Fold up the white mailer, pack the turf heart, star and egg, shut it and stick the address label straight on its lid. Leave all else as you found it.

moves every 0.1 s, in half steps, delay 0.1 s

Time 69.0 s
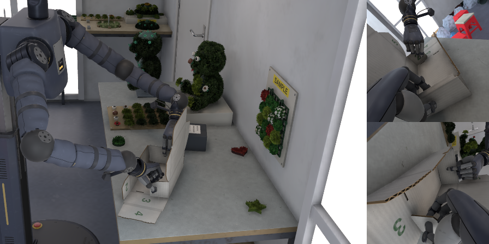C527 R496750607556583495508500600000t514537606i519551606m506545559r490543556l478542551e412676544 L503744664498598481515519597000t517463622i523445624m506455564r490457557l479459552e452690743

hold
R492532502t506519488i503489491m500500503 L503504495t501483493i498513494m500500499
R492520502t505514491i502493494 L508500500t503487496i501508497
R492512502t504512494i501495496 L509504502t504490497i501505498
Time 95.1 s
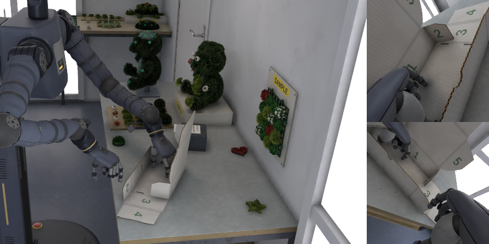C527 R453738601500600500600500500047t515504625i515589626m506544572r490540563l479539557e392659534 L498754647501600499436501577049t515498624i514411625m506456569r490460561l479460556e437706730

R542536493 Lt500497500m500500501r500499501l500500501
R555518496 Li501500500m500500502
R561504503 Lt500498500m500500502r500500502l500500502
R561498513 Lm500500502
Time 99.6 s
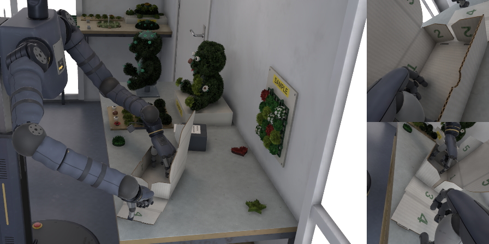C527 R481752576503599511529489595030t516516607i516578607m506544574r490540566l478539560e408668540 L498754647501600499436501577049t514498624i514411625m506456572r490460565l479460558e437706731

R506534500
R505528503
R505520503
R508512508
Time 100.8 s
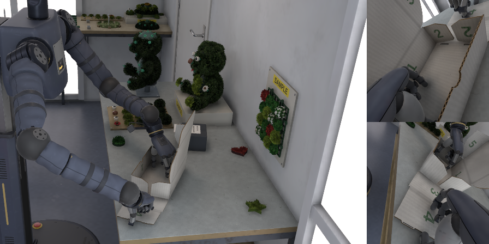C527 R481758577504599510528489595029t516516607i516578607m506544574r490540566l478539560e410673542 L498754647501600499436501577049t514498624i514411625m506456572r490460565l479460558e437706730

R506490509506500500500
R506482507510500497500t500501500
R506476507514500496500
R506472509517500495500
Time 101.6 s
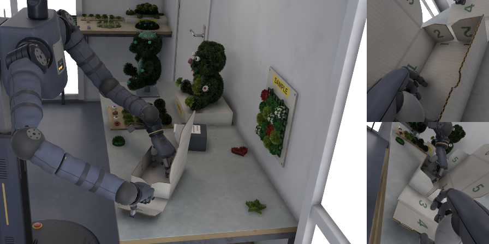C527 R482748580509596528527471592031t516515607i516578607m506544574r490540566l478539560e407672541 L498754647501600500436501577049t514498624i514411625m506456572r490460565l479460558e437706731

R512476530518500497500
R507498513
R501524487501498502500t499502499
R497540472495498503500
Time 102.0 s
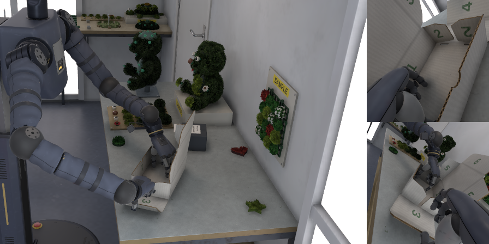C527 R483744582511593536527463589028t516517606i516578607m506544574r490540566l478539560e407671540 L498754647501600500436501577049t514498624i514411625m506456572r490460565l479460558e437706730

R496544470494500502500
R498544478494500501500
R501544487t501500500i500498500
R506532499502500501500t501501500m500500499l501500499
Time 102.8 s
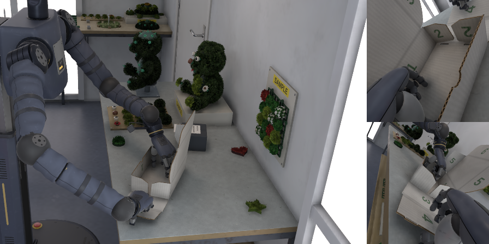C527 R482755579511592537526461588023t516520606i517574607m507544574r490540566l479539560e409678544 L498754647501600499436501577049t515498624i514411625m506456572r490460565l479460558e437706731

R506500500506500499500t501514496i502487495m500500497r500500497
R506500498506500498500t502517495i503485494r500500497l500500497
R504500499506500500500t502515495i502487495m500500497r500500497l501500497
R504500499506500500500t501507498i501495499m500500497r500500497e498512507
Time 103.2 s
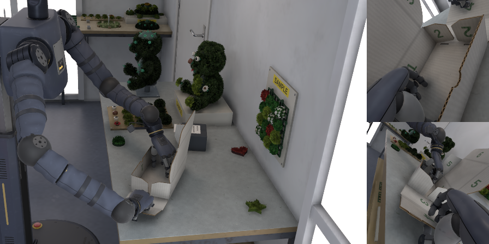C527 R483754579513590542526456586002t517534602i519560602m507543571r490540563l479539557e409680545 L498754647501600499436501577049t515498624i514411625m506456572r490460565l479460558e437706731

R503500497506500498500t501506499i500496500m500500497r500500497l501501498e496514507
R503502497506500498500m500500497r500500497l500500498e497510505
R503502497504500499500t502513494i502486495m500500497l500500498e499508502
R505500495504500501500t503516492i503485494m500500497r500501497l500500498
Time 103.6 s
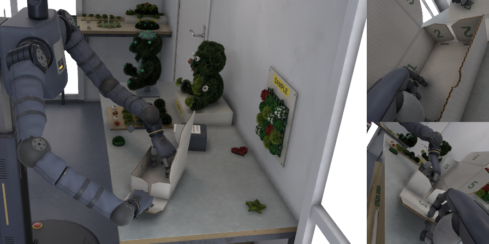C527 R483753579514588546525452584000t518538603i519558603m507544567r490540560l479540554e409682547 L498754647501600499436501577049t514498624i514411625m506456572r490460565l479460558e437706730

R504500493t502517491i503484493m500500497l500501498
R504500491502500499500t502519488i502484492
R503500489t503520486m500501498r499501498l500501499
Rt503521484i503486494l500501499
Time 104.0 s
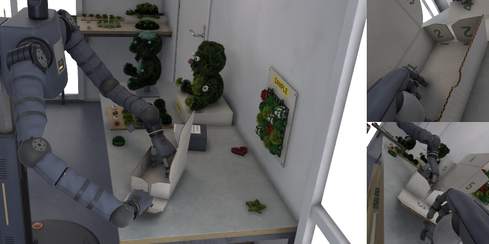C527 R483752579515586548524450583000t518538606i520554602m507544564r490541557l479540552e409683547 L498754647501600499436501577049t515498624i514411625m506456572r490460565l479460558e437706730

R504500493t503521483i502487495m500501499r499501499
hold
Rt503522481i502489497r500502499
hold
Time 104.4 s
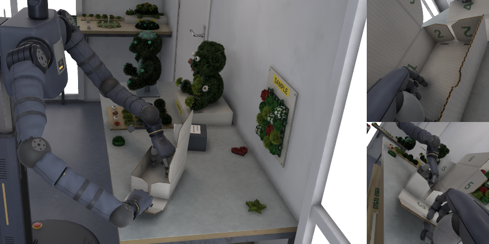C527 R483752579515586548524450583000t518538607i520552601m507545563r490542556l478541551e409683547 L498754647501600499436501577049t515498624i514411625m506456572r490460565l479460558e437706730

hold
R509490504485500506500
R512478515470500510500
R513474526466500511500
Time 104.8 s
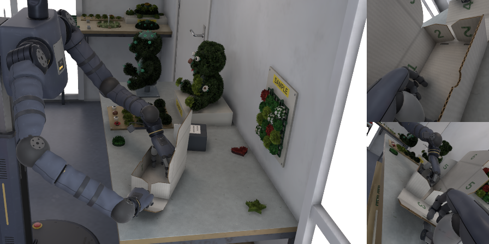C527 R483750579512590541525457587000t518538607i520553602m507545563r490543556l478541551e408681546 L498754647501600499436501577049t515498624i514411625m506456572r490460565l479460558e437706730

R514476531466500511500t503522480i502489498
R515482535466502511500
R516486537466502511500
R516490537466500513500
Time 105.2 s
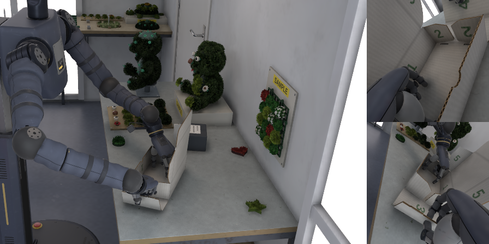C527 R484745585505599516528483594000t518538607i520553603m507545563r490543556l478541551e408671541 L498754647501600500436501577049t514498624i514411625m506456572r490460565l479460558e437706730

R516490537468500512500
R516482539471500509500i502487493
R517472543475500508500t503519483i504485488
R517460543485500506500t503517487i504483486
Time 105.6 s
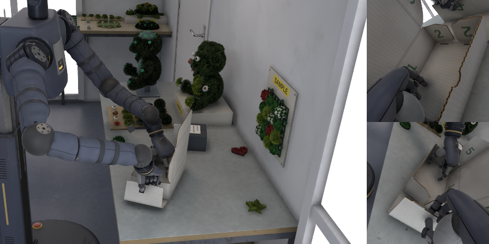C527 R486741592498600493528508596000t518542603i519556609m507545563r490543556l478541551e414668542 L498754647501600499436501577049t514498624i514411625m506456572r490460565l479460558e437706731

R516450545494500502500
R518456553497500503500t502516489i504483485
R521468559497500503500
R521482559493500504500
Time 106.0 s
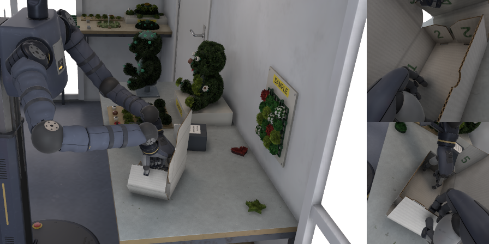C527 R489731603497599486529514595000t518542602i519556608m507545563r490543556l478541551e420667544 L498754647501600500436501577049t514498624i514411625m506456572r490460565l479460558e437706730

R519494549493500504500t502512493i503486489
R511500518501500502500t501504498i501495497
R500502485508500500500t500499500i500501500
R496502468510500499500t500498500i500502500
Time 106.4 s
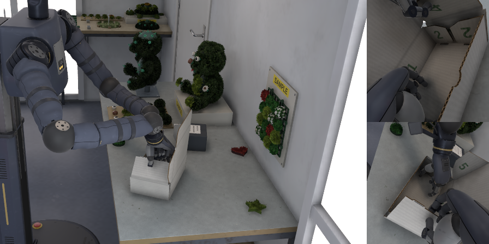C527 R491728610496599484529517594000t517542602i519556609m507545563r490543556l478541551e427669548 L498754647500600499436501577049t515497624i514411625m506456572r490460565l479460558e437706730

R495502466512498499500t500499500i500500499
R497506466514500496500t501498500i500501500
R497508466514500496500t500495501i499505500r500500501
R496510462514500496500t500490502i499508500m500499505r500499502l501498503
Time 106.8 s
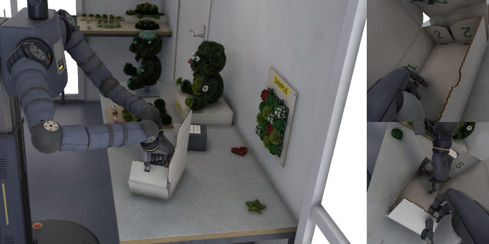C527 R489729603498600493529507595000t518539602i519557608m507545563r490543556l478541551e420667544 L498754647501600499436501577049t515497624i514411625m506456572r490460565l479460558e437706731

R497504464515500496500t500491504i499504500m500499506r500498506l500498505
R497476474515500496500t500489502i499508499m500500506r500499504l500499504
R499450480517500495500t499495502i499504499m500500506r500497504l500500503
R493460456523500494500t499492502i499508500m500500505r500498504e463466478
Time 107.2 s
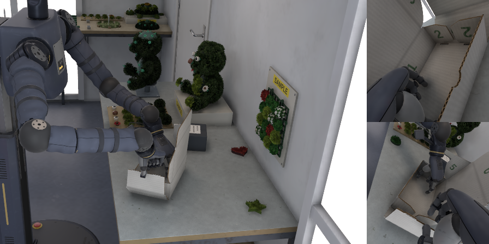C527 R487725597502600505529495596012t518527605i517566608m507544569r490542561l478539556e413665540 L498754647501600499436501577049t515498624i514411625m506456572r490460565l479460558e437706731

R483484426528500495500t499496501i499504500l501500502
R478502407529502492500t499494500i499506500m500500502
R478516407529502492500r500500502l500500502
R481538418523502494500t500497500i500504500r500501502l500500502
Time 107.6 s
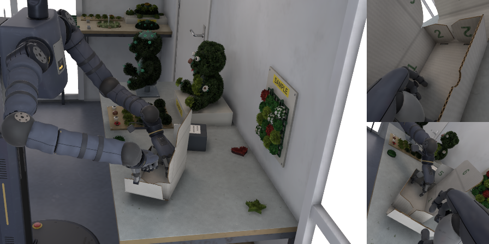C527 R483721581508597525529474592022t516521606i517573608m507544574r490539564l479539558e403658535 L498754647501600500436501577049t515497624i514411625m506456572r490460565l479460558e437706730

R487558435515500496500t500498500i500502500
R494560454510500497500
R499552471506500498500
R501532487
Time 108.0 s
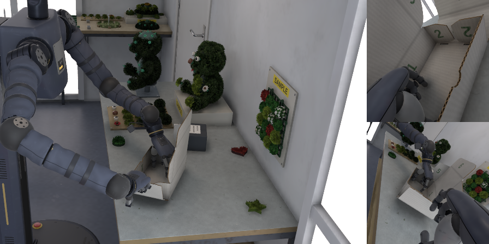C527 R479731569512593536528463588026t516519606i516575608m507544574r490540566l478539559e401662536 L498754647501600499436501577049t515498624i514411625m506456572r490460565l479460558e437706730

R503514497
hold
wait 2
Rt501498504i499503505
Rt503491513i498512514
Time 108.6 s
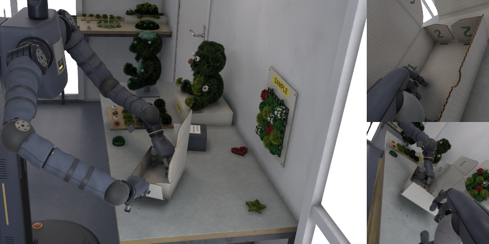C527 R479734568512593536528462588026t516518606i516575608m507544574r490540566l478539559e402664537 L498754647501600499436501577049t515498624i514411625m506456572r490460565l479460558e437706730

Rt500481517i498523516
Rt497474512i500525509
Rt497479504
Rt499489500i501507499
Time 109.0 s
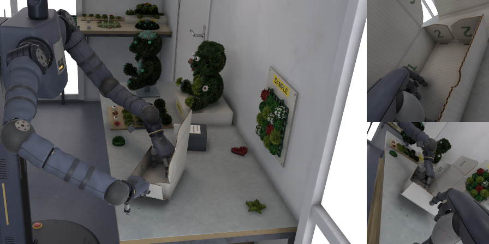C527 R479734568512593536528462588062t516496624i514602624m507544574r490540566l478539559e402664537 L498754647501600499436501577049t515498624i514411625m506456572r490460565l479460558e437706730

Rt500495499
hold
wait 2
R508516516501502502500t500502501i500497501
R512528532t500504501i500495502
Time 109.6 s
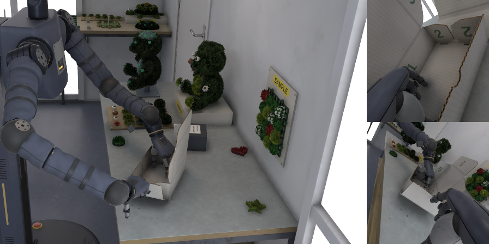C527 R479734568512593536528462588072t515488623i515606623m507544574r490540566l478539559e402664537 L498754647501600499436501577049t515498624i514411625m506456572r490460565l479460558e437706730

R515522542t500503501i500492503
R517508543502502499500t500508502i500487503m500500498r500500497l501500498
R518500545504502499500t500504501i500497501m499500500r500500499l501500500e507502502
R517500543504500499500t500511502i500494501m500500499r500500498l500500499
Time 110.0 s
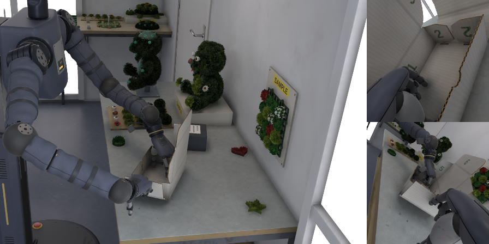C527 R481737576512592536529462588063t515492624i515597626m507544574r490540566l479539559e403667538 L498754647501600499436501577049t515498624i514411625m506456572r490460565l479460558e437706730

R517500543t500518502i501487501m500500497r500500498l500500498
R515502544502500499500t500520502i501482502r500500497
R516500539504500499500t500523500i501479500m500500497r500500497l501500498
R515498535506500498500t500514499i500488499m500500497r500500497l501501498
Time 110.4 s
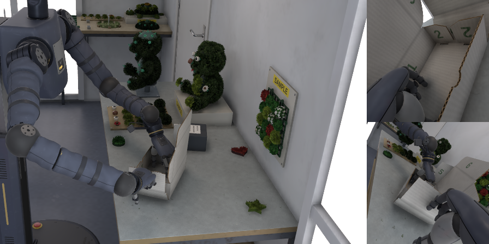C527 R484736586513592538529460587038t515510627i516582628m506544571r490540563l479540557e404669539 L498754647501600499436501577049t515498624i514411625m506456572r490460565l479460558e437706730

R515498535t501516496i501487496m500500497r500500497l501501498
R515498533504500501500t500490498i499514497m500501503r500501504l500500502
R515498533506500498500t499480499i498527497l499499502
R515500533t499497500i497512499m500500506
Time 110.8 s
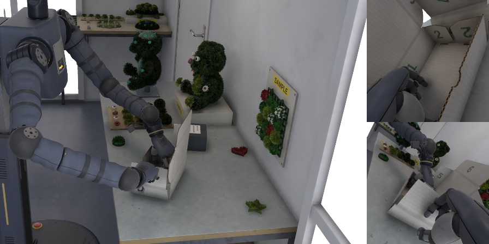C527 R486735594514590541528457585014t516526625i517566625m506544568r490540561l479540555e406671540 L498754647501600500436501577049t515497624i514411625m506456572r490460565l479460558e437706730

R514502529t499498499i498509498r500500502l500500502
R513504526t500497499i499507498m500499502
R512506524i500510499
R512506524t501496500i501505500l500500501e511502503
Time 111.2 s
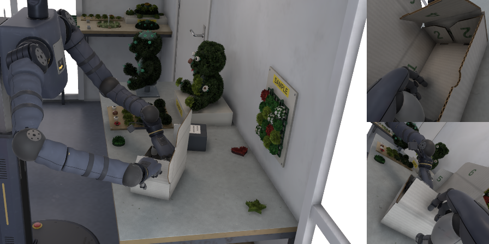C527 R488735601515589543528455585034t515515624i514585623m506544574r490541566l478540558e408673542 L498754647501600499436501577049t515498624i514411625m506456572r490460565l479460558e437706730

R512506522i501500501
R512508524t500504500i501493502
R513514528493500504500i501491502
R511518528483500506500i500492501
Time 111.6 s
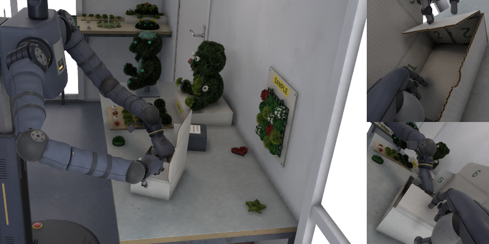C527 R489735606515589543528455585039t515512624i515587624m506544574r490541566l478540559e410675543 L498754647501600499436501577049t515498624i514411625m506456572r490460565l479460558e437706730

R511516518477500508500t500502500i500494500
R508514506477500508500t500502500i500495500
R507514502477500508500t500503500i500495500
R506516500477502508500t500503500
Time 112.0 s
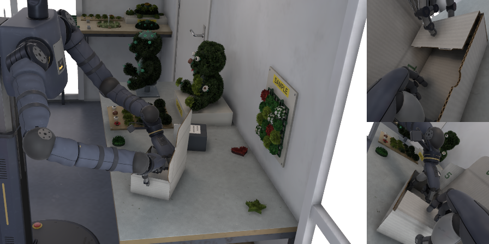C527 R490738610510595529530469590031t515515624i515579625m506544574r490541566l478540559e414673544 L498754647501600499436501577049t515497624i514411625m506456572r490460565l479460558e437706730

R507514502479500507500t500504500i500495500
R507514502480500509500t500504500i500501500
R507516502478500510500t500504500i500501500
R507516502477500508500t500501500i500498500
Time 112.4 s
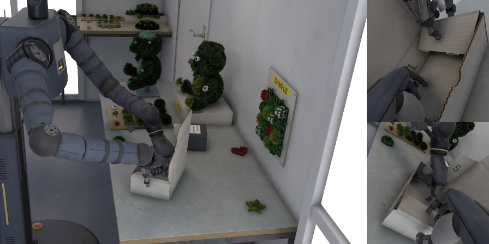C527 R490740610505599513531486594025t515519624i515575625m506544574r490541566l478540559e419670544 L498754647501600500436501577049t515497624i514411625m506456572r490460565l479460558e437706730

R507516502479500507500t500505499i501491499m500500498r500500499l501500499
R507516502479500507500m500500497r500500498l501500498e528492511
R507518502477500508500t501505499i501493499m500500497r500500497e530492513
R506516500479500507500t501505500
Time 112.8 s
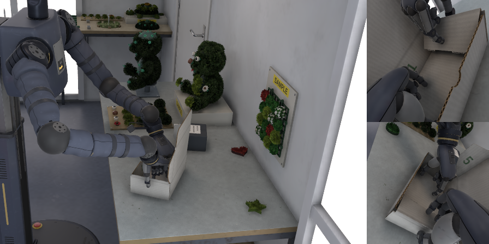C527 R490743610499600497532503595020t515522624i515572625m506544572r490541565l479540558e425669547 L498754647501600500436501577049t515497624i514411625m506456572r490460565l479460558e437706730

R504512499495500503500t500504500i500495500m500500499l500500499
R502506493510500497500t500504500i500496500
R501504489519500495500t500505499i500495500
R503504487521500494500i501494499
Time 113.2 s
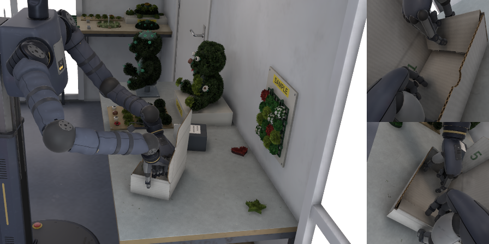C527 R490744610498600492532508594015t515526624i515569625m507544571r490540563l479540557e426669547 L498754647500600499436501577049t515497624i514411625m506456572r490460565l479460558e437706730

R502504485523500492500i501492499
R502504485525500492500
R502504485523500492500t500502500
R504506483519500493500
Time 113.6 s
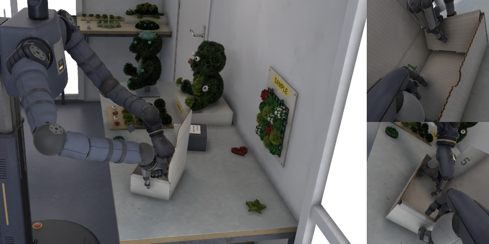C527 R490744609503600509531490594012t515529623i515569625m507544571r490540563l479540557e420671545 L498754647500600499436501577049t515497624i514410625m506456572r490460565l479460558e437706730

R504508484512500497500
hold
Rt500501500
hold
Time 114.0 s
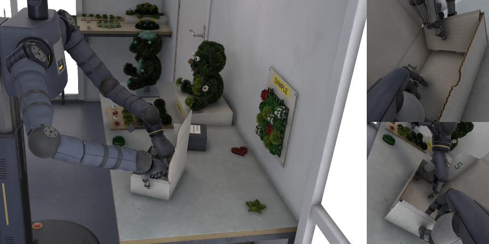C527 R490744608507598518530481593011t516531623i515569625m507544570r490540563l479540557e418672545 L498754647500600499436501577049t515497624i514410625m506456572r490460565l479460558e437706730

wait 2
R505504497 L505504497500500500500
hold
Rt500502500i501492499 Lm500500501
hold
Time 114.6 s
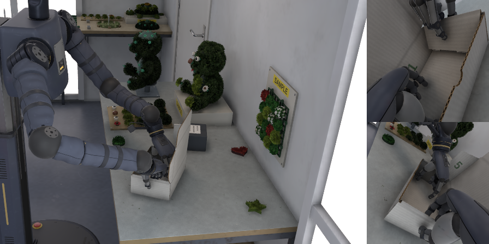C527 R491744608506598518531481593010t516531623i516567625m507544569r490540563l479540557e417672544 L499754646500600499436501577049t515497624i515411625m506456572r490460565l479460558e437706730

Rt500503500
Rt500504499i500492498
L499508502501500502500
R498508499t500504499 L494524508503500503500
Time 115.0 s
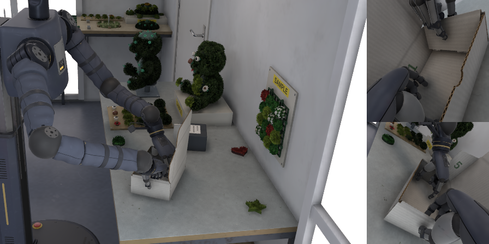C527 R491744608506598518531481593009t516531624i516567626m507544570r490540563l479540557e417672544 L499753646500600499436501577048t515496624i515410625m506456573r490460565l479460558e437706730

R497510497t500504499 L491542515505500503500
R497510497t500505499i501492498 L491544515
Rt501505499r500500499 L491544515505500505500
Rm499500500l500500499
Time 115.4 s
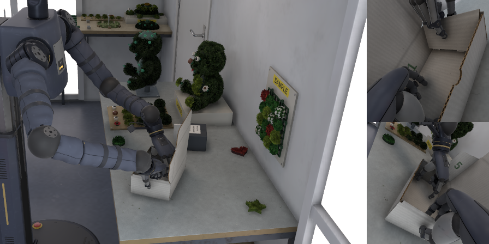C527 R490744608507598518531481593007t515532623i515566625m507544570r490540563l479540557e417672544 L498754647500600500436500577047t514494624i515408625m506456573r490460565l479460558e437706730

Rt502505499i502490498
R501510496t502506498i502489497
R500508492t502508498i501488497m500500499r499501498l500500499
R499506490t502509498i501488497m501500498l500501498
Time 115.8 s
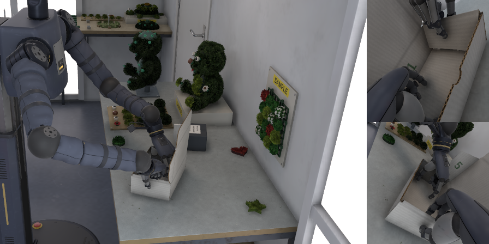C527 R490744608507598518531481593006t515533623i515565625m506544569r491540562l479540556e417672544 L498754647500600500436500577047t514494624i514407625m506456573r490460565l479460558e437706730

R500512492t502508498i502486497m501500497r500501497 L495544512
R500520494t502505499i502487497m500500497r500501497l501501498
R501526498t502503499i502488497m500500497l500501498
R502532500t502502499i502489497r500501498l500501498
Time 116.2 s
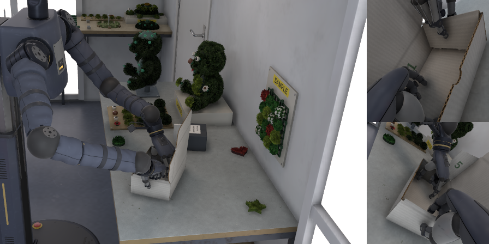C527 R490744607507598518531480593003t515536623i515565626m507545566r490542559l478541554e417672544 L498754647500600500436500577047t514494624i514407625m506456573r490460565l479460558e437706730

R502538499t500502499i501491497m500500498r500501498l500501498
R500542500t500503499i501492498
R499544498i501494498
R499546496i501495499m500499503
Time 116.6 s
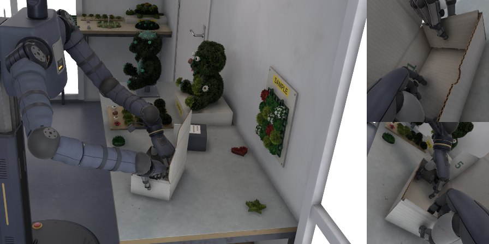C527 R490745609508598519531480593007t515531623i515562624m507546560r490543556l478542551e417674545 L498754647500600500436500577046t514493624i514406625m506456573r490460565l479460558e437706730

R499546496
R498544494t500506499
R498534494l500499501
R498522492
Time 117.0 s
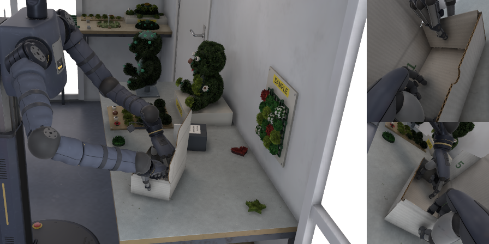C527 R491745609509598518531480593008t515530624i516561624m507546559r490543556l478542551e418674545 L498754647500600500436499577046t514492624i514406625m506456573r490460565l479460558e437706730

R497510490i500496499m500499504
R497502490r500500501
R499502494t501503499
R501504496i501492498
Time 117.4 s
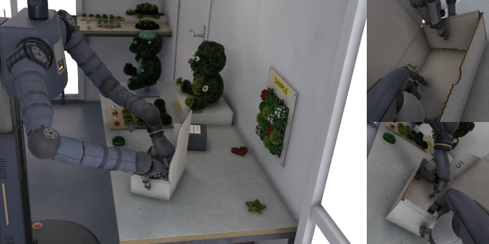C527 R490745608507598518531481593007t515533623i515565625m507545563r490543557l478541552e417673545 L498754647500600500436500577047t514494624i514407625m506456573r490460565l479460558e437706730

Rt501501500
Rm500500501
Rt500504499i502488497
R503504495t501513496i503480493m500500502r500500501l501500501
R503502495t502522491i505470487m500500501l501500500
Rt503522491i506470487r499500499
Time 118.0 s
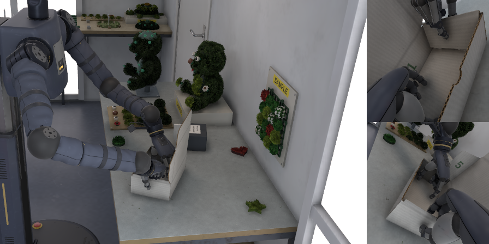C527 R490744608506598518531481593005t515534623i515564625m507545564r490543557l478541552e417673545 L498754647500600500436500577047t514494624i514408625m506456573r490460565l479460558e437706730

R503500497m500500499l500501499
hold
Rt503521491r500501499
Rl500500499
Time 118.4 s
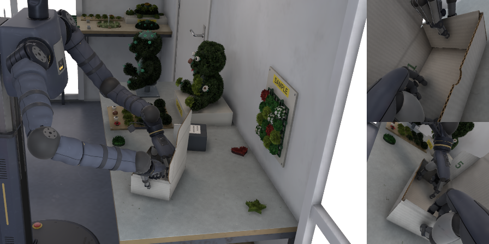C527 R490744608506598518531481593003t515536623i515562625m507545563r489542557l478542552e417673544 L498754647500600500436500577047t514494624i514408625m506456573r490460565l479460558e437706730

hold
R503500495t503518493i505476490m500500499r500500499
R502500493t502513496i503480493
R500502492t501508497i500484494
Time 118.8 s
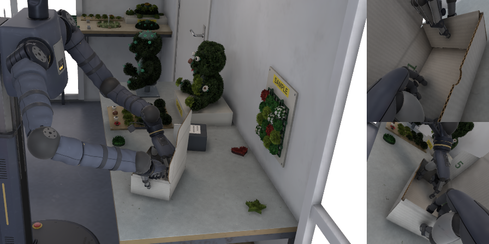C527 R490744608507598518531481593002t516536623i523562625m507545563r490543556l478542551e417673544 L498754647500600500436500577047t514494624i514408625m506456573r490460565l479460558e437706730

R498510494t500506498i494486495 L493544514505500503500
R506516492t503504499i499488496
R509524494t504502500i500490497 L495544512
R507530496i500491497
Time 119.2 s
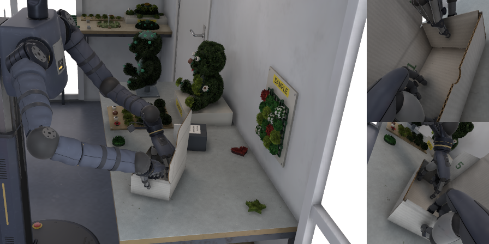C527 R489745608506598519530480593003t513535623i516563625m507545562r490543556l478542551e417673545 L498754647500600500436500577046t514493624i514406625m506456573r490460565l479460558e437706730

R508536498t502504499i501493498
R508540498
R505546497t501505499i501495499
R505550497m500500504
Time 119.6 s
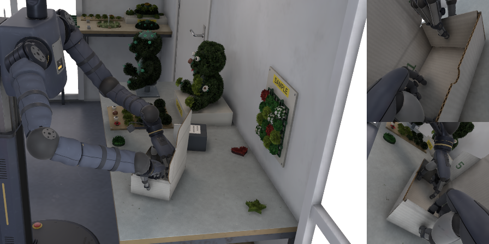C527 R490745609508598518530480593006t515531624i516560624m507545559r490543556l478542551e417674545 L498754647500600501436499577046t514492624i514405624m506456573r490460565l479460558e437706730

hold
Ri500498500r500500501l501500501
R504534493e505506505
R504520491m499500505e502498499
